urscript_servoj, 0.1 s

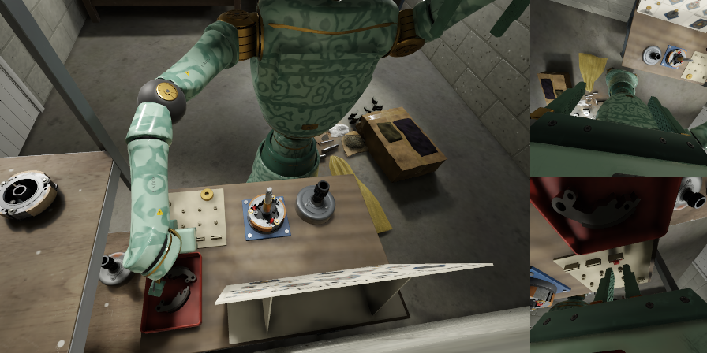R joints 104 38 -124 45 -107 124 -41, 523 -430 899, -47 0 -88, 0 -100 0, 17. L joints 161 28 -103 86 -93 140 -173, 374 139 1322, 3 -1 -100, 0 -100 1, 110. Torso joints 281. Base. Camera 781 -286 1527, -55 12 -83, 14 99 6
servoj([1.8200, 0.6593, -2.1558, 0.7894, -1.8639, 2.1560, -0.7178]) # right
rq_move(216) # right
servoj([2.8048, 0.4867, -1.7950, 1.4983, -1.6146, 2.4501, -3.0169]) # left
rq_move(0) # left
set_torso([0.281])
set_base([0.000, 0.000, 0.0000])

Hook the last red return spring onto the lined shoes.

servoj([1.8094, 0.6583, -2.1500, 0.7880, -1.8617, 2.1456, -0.7110]) # right
set_base([0.000, 0.000, 0.0001])
